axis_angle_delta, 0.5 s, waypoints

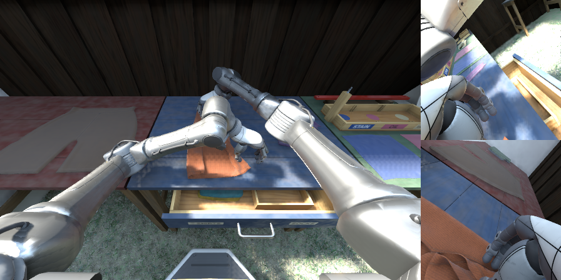R 783 22 839, 0 2 -100, 11 99 2, 20, tips 16 32 134, 25 69 135, 6 69 135, -11 69 131. L 455 -143 879, 0 -9 -100, 0 100 -9, 49, tips 13 -18 134, 25 -83 135, 7 -83 135, -11 -84 131. Base. Head 0 45. Camera 138 0 1301, 70 0 -71, 0 -100 0

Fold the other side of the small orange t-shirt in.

right position: -0.3 -1.6 1.2; rotation: 0.99 -0.14 0.01 4.8; gripper: 4.3; thumb: -0.3 -1.3 0.0; index: 0.0 1.3 0.0; middle: 0.0 1.4 0.0; ring: 0.0 1.3 0.0
left position: 0.0 0.0 0.0; rotation: 0.99 0.13 0.00 0.5; gripper: 4.9; thumb: 0.0 0.0 0.1; index: 0.0 0.0 0.0; middle: 0.0 0.0 0.0; ring: 0.0 0.0 0.0
base: 0.0 0.0 0.0
head: -0.2 -0.1
